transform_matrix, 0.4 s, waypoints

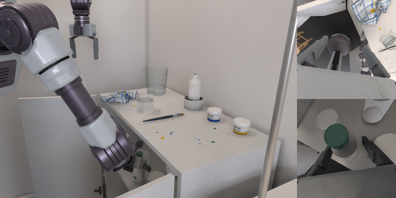R 536 -301 525, 71 -11 -69, -15 -99 0, 86. L 556 -32 1032, 0 0 -100, 0 -100 0, 104. Camera -360 -640 1176, 90 30 -31, 32 -95 0
right matrix: 0.684 -0.149 0.714 0.536 -0.102 -0.989 -0.108 -0.301 0.722 0.001 -0.691 0.525; gripper: 0.086
left matrix: 1.000 0.000 -0.001 0.556 0.000 -1.000 0.001 -0.032 -0.001 -0.001 -1.000 1.032; gripper: 0.104

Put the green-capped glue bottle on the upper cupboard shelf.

right matrix: 0.613 -0.449 0.650 0.467 -0.309 -0.894 -0.325 -0.273 0.727 -0.002 -0.687 0.640
left matrix: 1.000 0.000 0.001 0.556 0.000 -1.000 0.000 -0.032 0.001 0.000 -1.000 1.032
